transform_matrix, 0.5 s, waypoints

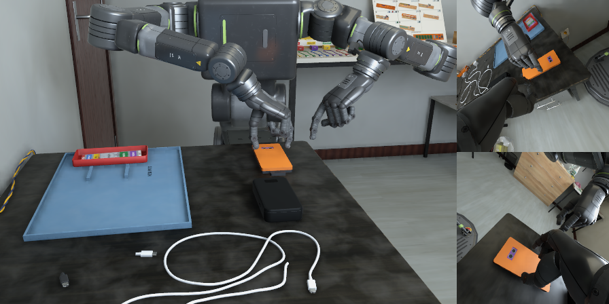R 439 65 789, 0 0 -100, -16 99 0, 39, tips 15 10 124, 15 84 125, 6 43 74, -10 40 66, -21 39 60. L 450 222 822, -3 10 -99, -33 94 11, 0, tips 33 -77 94, 29 -110 121, 6 -41 64, -10 -37 59, -22 -37 55. Base. Camera 1502 31 1161, -94 -6 -35, -6 100 -1
right matrix: -0.988 -0.156 0.000 0.439 -0.156 0.988 -0.002 0.065 0.001 -0.002 -1.000 0.789; gripper: 0.039; thumb: 0.015 0.010 0.124; index: 0.015 0.084 0.125; middle: 0.006 0.043 0.074; ring: -0.010 0.040 0.066; little: -0.021 0.039 0.060
left matrix: -0.943 -0.331 -0.034 0.450 -0.332 0.937 0.104 0.222 -0.003 0.109 -0.994 0.822; gripper: 0.000; thumb: 0.033 -0.077 0.094; index: 0.029 -0.110 0.121; middle: 0.006 -0.041 0.064; ring: -0.010 -0.037 0.059; little: -0.022 -0.037 0.055
base: 0.000 0.000 0.000

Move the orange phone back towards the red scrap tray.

right matrix: -0.989 -0.148 -0.002 0.440 -0.148 0.989 0.006 0.067 0.001 0.006 -1.000 0.773; middle: 0.007 0.043 0.075
left matrix: -0.943 -0.331 -0.034 0.450 -0.332 0.937 0.104 0.222 -0.002 0.109 -0.994 0.822; thumb: 0.033 -0.078 0.094; middle: 0.006 -0.040 0.065; little: -0.022 -0.038 0.055
